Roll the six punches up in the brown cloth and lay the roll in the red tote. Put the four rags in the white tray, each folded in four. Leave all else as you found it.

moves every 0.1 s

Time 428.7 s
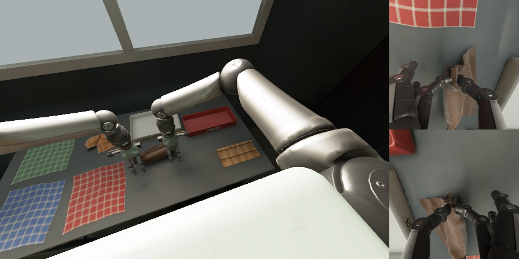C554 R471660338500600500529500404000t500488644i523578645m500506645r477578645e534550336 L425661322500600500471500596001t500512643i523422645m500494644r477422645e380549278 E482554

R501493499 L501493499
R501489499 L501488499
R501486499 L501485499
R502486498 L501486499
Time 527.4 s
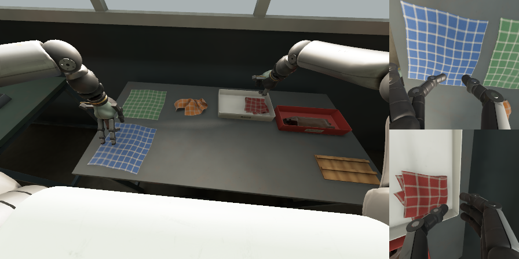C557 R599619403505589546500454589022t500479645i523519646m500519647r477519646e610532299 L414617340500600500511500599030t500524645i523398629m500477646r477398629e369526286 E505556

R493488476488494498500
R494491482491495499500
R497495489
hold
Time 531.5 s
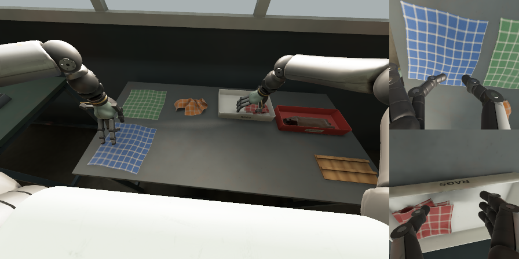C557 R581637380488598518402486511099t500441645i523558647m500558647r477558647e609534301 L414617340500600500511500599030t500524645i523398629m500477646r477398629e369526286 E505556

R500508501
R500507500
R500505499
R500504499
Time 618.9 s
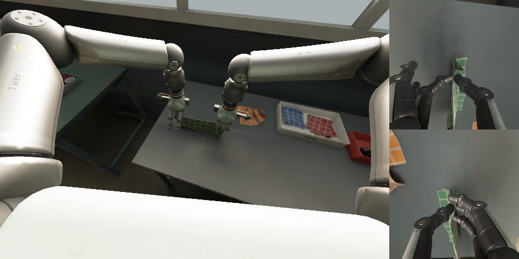C557 R536626339500600500468500405000t500492644i523498644m500510647r477501645e595524306 L483627357500600501532500595000t500508645i523422645m500492647r477422645e423525325 E505556

R495514481 L494514481
R494514482e497506503 L494514482
R494515482 L494515483
R494515482 L495515483
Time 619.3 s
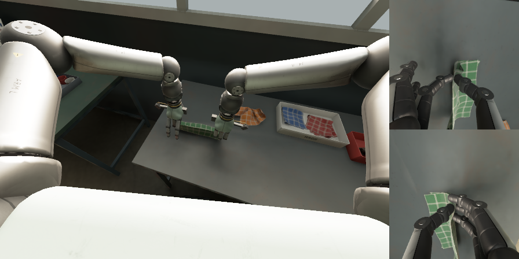C557 R533633332500600500468500405000t500492644i523498644m500510647r477501645e595528307 L480634350500600501532499595000t500508645i523422645m500492647r477422645e419529324 E505556

R495515482 L495515482
R495514482 L494515482
R495514482 L495514482
R495514482 L495514482e497507500
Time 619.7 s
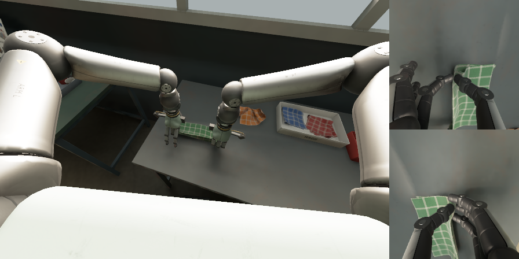C557 R531639326500600500468500405000t500492644i523498644m500510647r477501645e594532309 L478639343500600501532499595000t500508645i523422645m500492647r477422645e416533324 E505556

R495514481 L494514482e495505499
R495512482 L494512482
R495510482 L495510482499500500500
R495505485 L495506485
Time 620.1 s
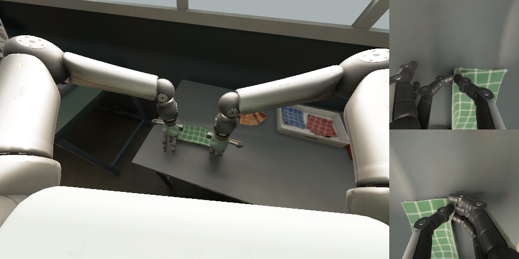C557 R529644318500600500468500405000t500492644i523498644m500510647r477501645e592536310 L476645336500600500532500595000t500508645i523422645m500492647r477422645e413535324 E505556

R497502490 L497503491
hold
hold
L500499499
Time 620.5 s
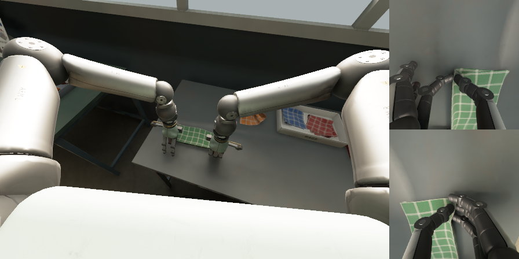C557 R528644316500600500468500405000t500492644i523498644m500510647r477501645e592537310 L475646334500600500532500595000t500508645i523422645m500492647r477422645e413535324 E505556

hold
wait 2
R500500498t500505497i500503501m500495498r500501500 L500499498t500492497i500498499m500512494r500497499
R500499497t500494499i500515502m500505499r500512501 L500499497t500502499i500488494m500502497r500488494
R499499496t500481501i500522502m500516500r500523502 L499498496t500512500i500482490m500490499r500485492
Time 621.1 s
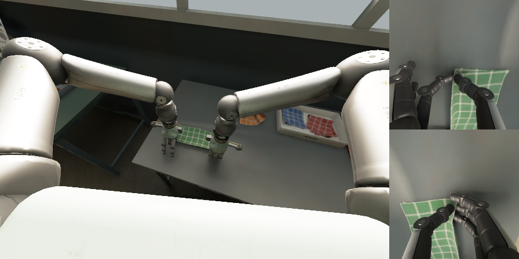C557 R528645316500600500468500405001t500491644i523501645m500510647r477504645e592537310 L475645333500600500532500595000t500509645i523420644m500491647r477419644e412535323 E505556

R499499497t500477501i500525501m500520500r500520501 L499498496t500516500i500483490m500486500r500482489
R499499496i500520500r500520500 Lt500516501i500487491m500485501r500485489
R499498496i500514500r500512500 L500499497t500509500i500491493m500491501r500489492
L500499496
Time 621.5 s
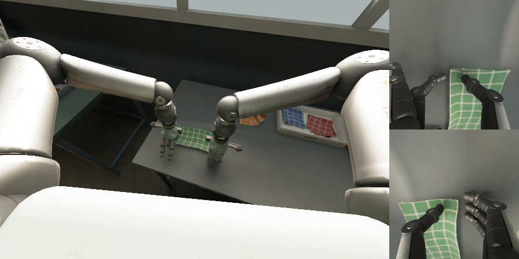C557 R527644314500600500468500405042t500470645i523527646m500529647r477528646e591537310 L474645332500600500532500595029t500524645i523400632m500477647r477399631e412535323 E505556

R500499497 L499499496t500501500
R499499496 L499499497i500498498
R499499496 L499498496i500498498
R499499497
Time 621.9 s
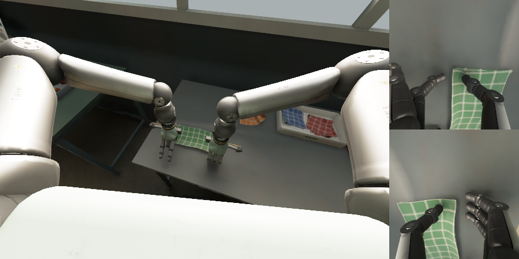C557 R527644313500600500468500405044t500469645i523529646m500530647r477530647e591537310 L474645331500600500532500595030t500525645i523400631m500477647r477398629e411535323 E505556

R500499497 L500499497i500497497
R500499497 L500499497
hold
R500499499
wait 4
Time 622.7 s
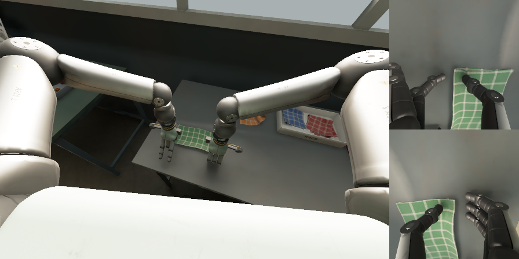C557 R527644313500600500468500405044t500469645i523529646m500530647r477530647e591537310 L474645330500600500532500595030t500525645i523399631m500477647r477398629e411535323 E505556

L501499500
hold
hold
hold
R500490498 L499490497
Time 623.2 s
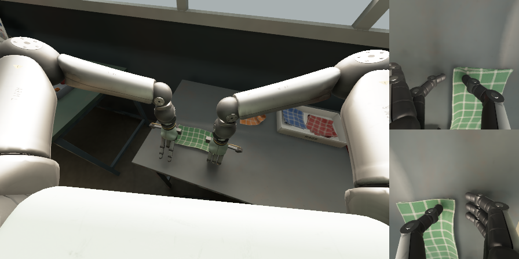C557 R527644313500600500468500405044t500469645i523529646m500530647r477530647e591537310 L474645331500600500532500595030t500525645i523399631m500477647r477398629e411535323 E505556

R499480497e502485498 L498480497
R497474497500504500500e500481498 L496474499
R496474500500509500500e500484498 L493473501
R495482504500513500500e499491499 L492480506
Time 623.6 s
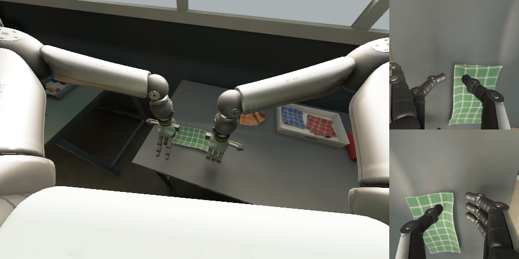C557 R526635313500600500462500407044t500469645i523529646m500530647r477530647e591531310 L472635331500600500532500595030t500525645i523399631m500477647r477398629e408529321 E505556

R495491507499516500500e498499501 L491488509
R495495509500517500500e496501502 L490492511
R495496509500517500500e496501502 L491492511
R495496508500517500500e497499501 L491493509
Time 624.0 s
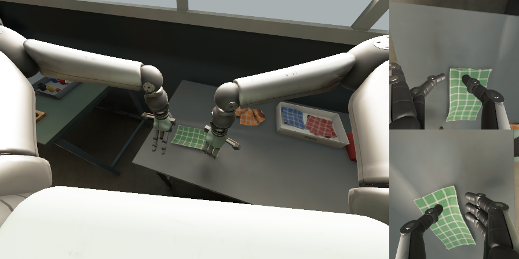C557 R524632316500600500441500419044t500469645i523529646m500530647r477530647e590530310 L468632335500600500532500595030t500525645i523399631m500477647r477398629e404527319 E505556

R495495507500517500500 L491493509
R495495507500517500500 L492493509
R495496507500516500500e494496502 L492492510
R496496508500517500500e492489501 L492493509
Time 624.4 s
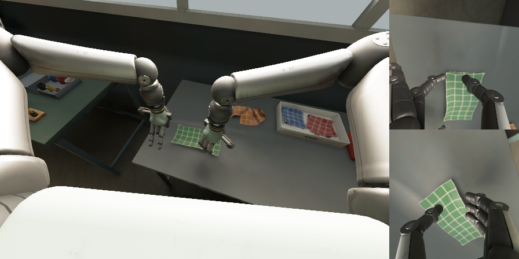C557 R522630319500600500424500435044t500469645i523529646m500530647r477530647e588529311 L465628339500600500532500595030t500525645i523399631m500477647r477398629e402525317 E505556

R496496507500517500500e493492501 L492493509
R495496507500517500500e496497501 L491493509
R495495507501516501500 L492493509
R496495507501517500500 L492493509
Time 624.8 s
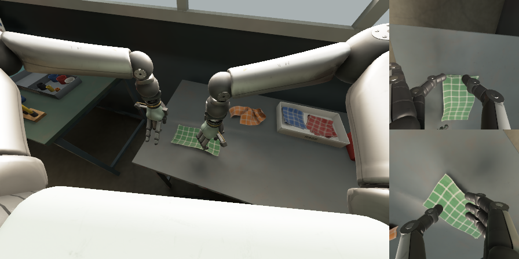C557 R519628323500600500409500458044t500469645i523529646m500530647r477530647e586526311 L461626344500600499532500595030t500525645i523399631m500477647r477398629e400524316 E505556

R496496507500517500500 L492492509501500500500
R495496507500517500500 L492493509
R495496507500516500500e493495501 L492493509
R496496507500516500500e491489500 L492493509
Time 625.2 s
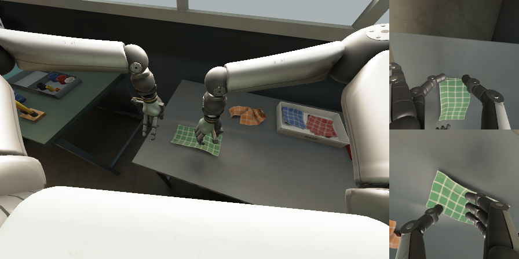C557 R517627327500600500402500480044t500469645i523529646m500530647r477530647e583526312 L457623348500600500532500595030t500525645i523399631m500477647r477398629e398523314 E505556

R496495508500517500500e494491500 L492492509
R495495508500517500500 L491492510
R495495508500517501500 L491493510
R496496508500517501500 L491493510
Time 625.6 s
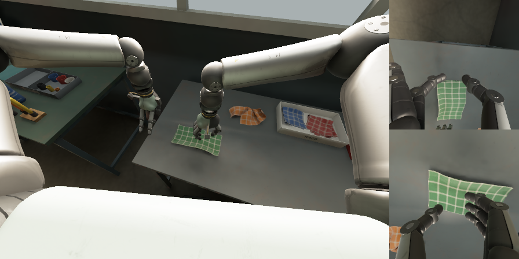C557 R515625331500600500400500508044t500469645i523529646m500530647r477530647e580524312 L453620354500600500532500595030t500525645i523399631m500477647r477398629e397522313 E505556

R497496508500516500500 L492492509
R497497505500512500500 L494494507
R497497503501509500500 L496495505
R499498501
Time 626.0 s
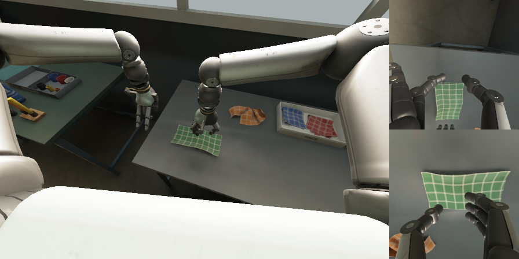C557 R513624334500600500404500527044t500469645i523529646m500530647r477530647e579525312 L450618357500600500532500595030t500525645i523399631m500477647r477398629e397521312 E505556

R500499500500501500500
R501499499 L501499499
hold
hold
hold
